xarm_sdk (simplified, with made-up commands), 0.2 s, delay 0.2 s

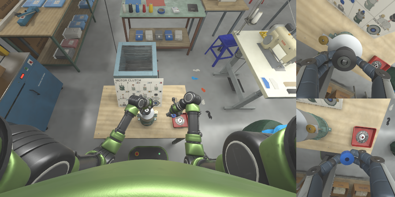R 381 -182 997, 0 0 -100, 25 -97 0, 22, tips 0 -18 145, 12 19 146, -12 23 147. L 431 7 969, 0 0 -100, 50 -86 0, 41, tips 0 28 145, 12 -30 146, -12 -30 146. Base. Head 0 63. Camera 96 0 1824, 45 0 -89, 0 -100 0
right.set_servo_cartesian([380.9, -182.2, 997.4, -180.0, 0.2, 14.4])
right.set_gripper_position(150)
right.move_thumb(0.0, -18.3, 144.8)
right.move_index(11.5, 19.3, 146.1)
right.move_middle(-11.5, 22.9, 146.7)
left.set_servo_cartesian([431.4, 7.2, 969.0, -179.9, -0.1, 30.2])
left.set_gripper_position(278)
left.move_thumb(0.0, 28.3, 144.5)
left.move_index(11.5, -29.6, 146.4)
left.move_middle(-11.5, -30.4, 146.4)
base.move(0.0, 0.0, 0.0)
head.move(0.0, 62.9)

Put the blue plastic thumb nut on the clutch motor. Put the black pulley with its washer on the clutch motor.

right.set_servo_cartesian([381.2, -182.3, 997.3, -180.0, 0.2, 14.4])
right.set_gripper_position(49)
right.move_thumb(0.0, 0.8, 136.8)
right.move_index(11.5, 4.1, 140.8)
right.move_middle(-11.5, 3.0, 139.7)
left.set_servo_cartesian([431.4, 6.9, 958.5, -180.0, -0.2, 30.2])
left.set_gripper_position(180)
left.move_thumb(0.0, 9.2, 138.5)
left.move_index(11.5, -11.8, 141.4)
left.move_middle(-11.5, -10.7, 141.5)
base.move(-0.1, -0.1, 0.0)
